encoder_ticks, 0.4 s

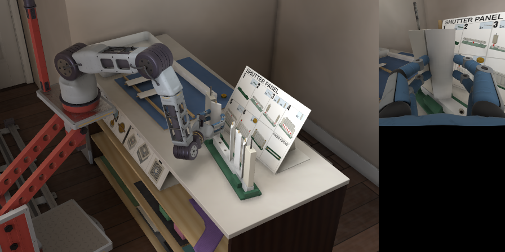R joints 72 68 98 87 91 -75, 636 -423 144, 93 36 1, 36 -93 -1, 45, tips 19 -31 146, 18 30 147, -18 30 146, -18 -31 147. Torso joints 494. Base. Camera -586 -1760 1404, 51 63 -58, 78 -63 0
2869,2821,3161,3037,3087,1191,45,19,-31,146,18,30,147,-18,30,146,-18,-31,147,494,0,0,2048

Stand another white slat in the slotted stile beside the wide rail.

2869,2821,3161,3036,3085,1191,53,19,-36,147,18,34,147,-18,35,147,-18,-36,147,494,0,0,2048
